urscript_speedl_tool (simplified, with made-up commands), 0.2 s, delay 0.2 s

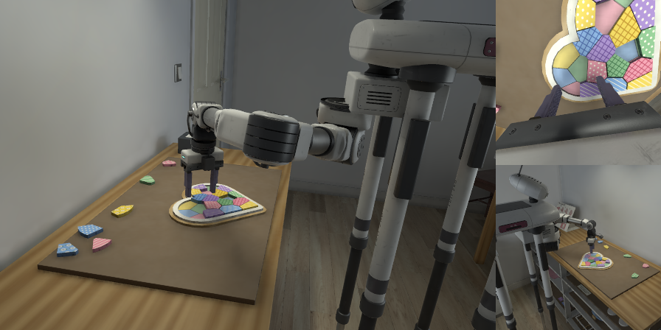R -106 424 962, -2 100 1, 84 2 55, 67. Base. Camera 1332, 2 33 94, 100 -7 0

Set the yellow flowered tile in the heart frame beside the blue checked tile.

speedl(in_tool([0.047, -0.108, 0.028, -0.02, -0.01, 0.52]), a=5)
rq_move(136)
set_base([0.000, 0.000, 0.00])
